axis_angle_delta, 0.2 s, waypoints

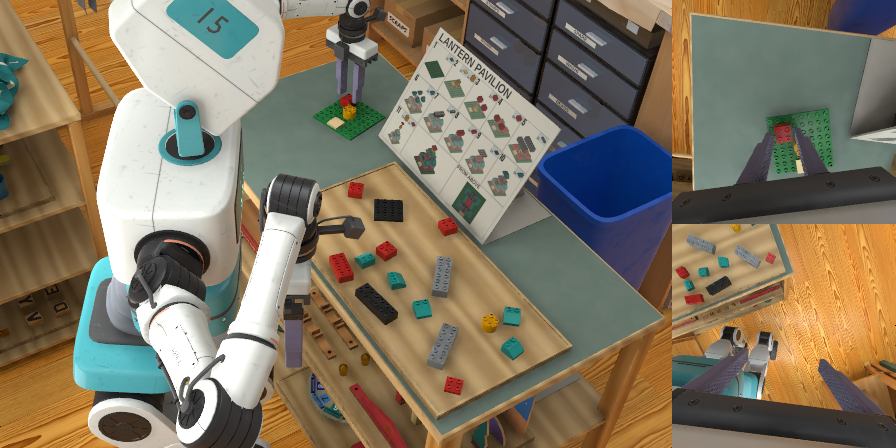R 240 -260 1063, 0 0 -100, 0 -100 0, 128. L 369 693 789, 0 0 -100, 70 -71 0, 39. Base. Camera 251 -1136 2146, 4 71 -70, 100 -2 3

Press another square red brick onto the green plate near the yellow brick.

right position: 0.0 0.0 0.0
left position: 0.0 -1.8 3.5; rotation: 0.00 0.00 -1.00 1.5; gripper: 4.3
base: 0.0 0.0 0.0
